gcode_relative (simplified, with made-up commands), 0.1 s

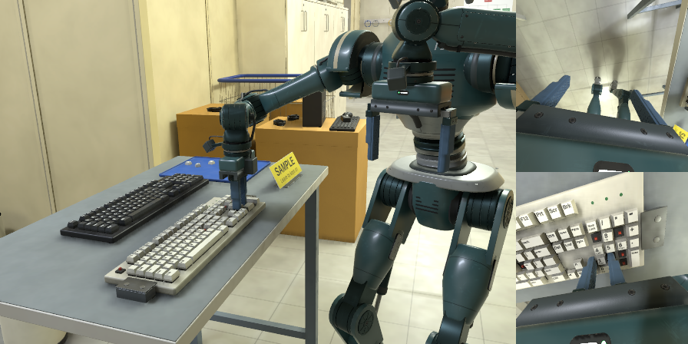R 449 -272 39, 0 0 -100, -92 -39 0, 21. L 489 170 228, 0 0 -100, 0 -100 0, 110. Base. Camera 1171 509 419, -68 -68 -28, -70 72 -3

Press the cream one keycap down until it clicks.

T1 G91 G1 X0.0 Y0.0 Z4.0 A0.0 B0.0 C0.0 S0.4
